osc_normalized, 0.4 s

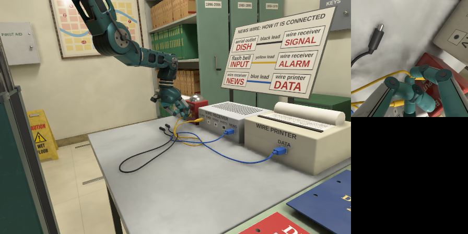R 475 162 39, 48 -1 -88, 88 1 48, 16, tips 0 28 103, 9 5 148, -9 5 147. Base. Camera 40 -635 298, 43 86 -27, 88 -47 -8

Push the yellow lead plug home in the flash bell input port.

[-0.021, -0.001, -0.002, 0.000, 0.000, 0.000, 0.99, 0.000, 0.000, 0.000, 0.000, 0.000, 0.000, 0.000, 0.000, 0.000, 0.000, 0.000, 0.000]
